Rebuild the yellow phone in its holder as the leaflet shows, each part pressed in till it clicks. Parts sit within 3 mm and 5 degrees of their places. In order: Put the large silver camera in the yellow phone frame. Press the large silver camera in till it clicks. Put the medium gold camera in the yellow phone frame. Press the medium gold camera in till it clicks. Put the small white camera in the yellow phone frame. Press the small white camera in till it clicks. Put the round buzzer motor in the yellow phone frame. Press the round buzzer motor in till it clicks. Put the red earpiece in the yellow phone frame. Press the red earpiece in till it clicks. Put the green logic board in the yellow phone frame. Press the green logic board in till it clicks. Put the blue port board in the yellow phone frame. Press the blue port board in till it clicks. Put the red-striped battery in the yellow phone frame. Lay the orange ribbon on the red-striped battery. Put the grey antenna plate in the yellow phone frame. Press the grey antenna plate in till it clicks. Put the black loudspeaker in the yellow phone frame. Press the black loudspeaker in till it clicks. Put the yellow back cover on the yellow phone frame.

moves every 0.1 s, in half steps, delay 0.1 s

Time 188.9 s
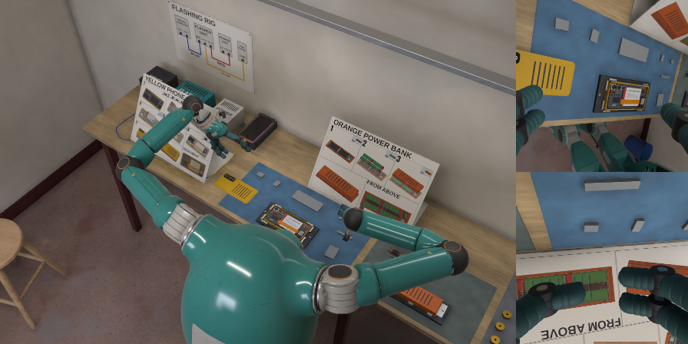C549 R578880520519578560413485546025t500479629i512520631m488521631e624819440 L471853575553584487579446472100t500559645i512442646m488442646e389826533

L498566506482452531500t500497500i500505500m500505500
L498566506483450529500t500492500i500505500m500505500
L498564506485450531500t500498500i500505500m500505500
L498564506487450530500t500492500i500505500m500505500
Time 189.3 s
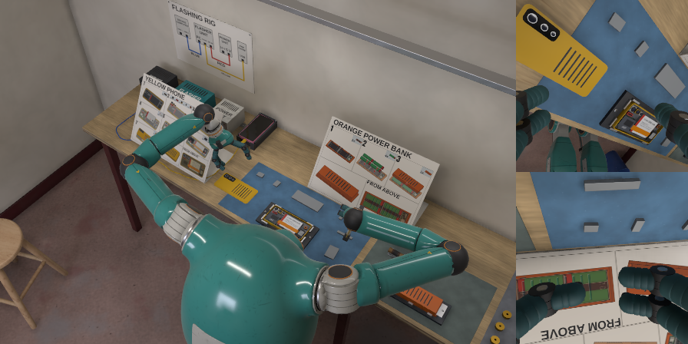C549 R578880520519578560413485547025t500479629i512520631m488521631e624819440 L470868577535593491593466511087t500553646i512448647m488448647e393827535

L498566506491448528500t500499500i500505500m500505500
L498566506494446527500t500498500i500505500m500505500
L499566504494446527500t500499500i500504500m500504500
L499564504497448527500t500497500
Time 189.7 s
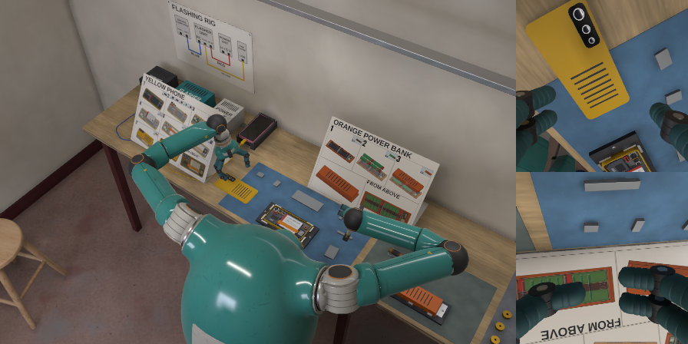C549 R578880520519578560413485547025t500479629i512520631m488521631e624819440 L470881578520598496588484546080t500551646i512453646m488453646e397830538

L499562504501450524500t500496500
L499554504503456521500i500503500m500503500
L501548503503464517500t500490500i500509500m500509500
L500536500502476511500t500499500i500501500m500501500
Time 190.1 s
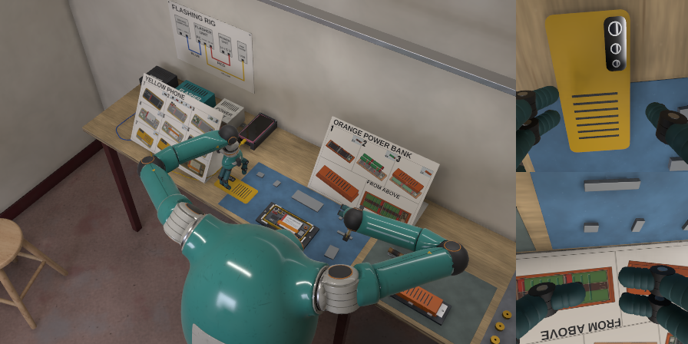C549 R578880520519578560413485547025t500479629i512520631m488521631e624819440 L469894579503600499568498574073t500547646i512456646m488456646e403835540

Li500498500m500498500
Lt500503500
L500500500500500500500
hold
L501504496
